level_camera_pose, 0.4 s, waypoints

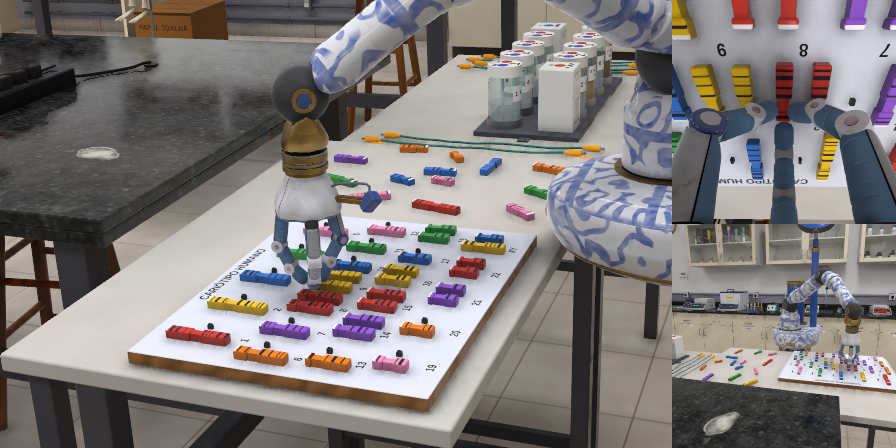R -65 599 1386, 0 100 1, -80 0 -60, 11, tips 0 -15 145, 11 6 145, -11 7 145. Base. Camera 1506, -2 35 93, 100 5 0
R484650596500600501420500440011t500500500i500500500m500500500 B500500500

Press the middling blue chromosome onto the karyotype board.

R484647597499600501420500440041t500487501i513507502m487508502
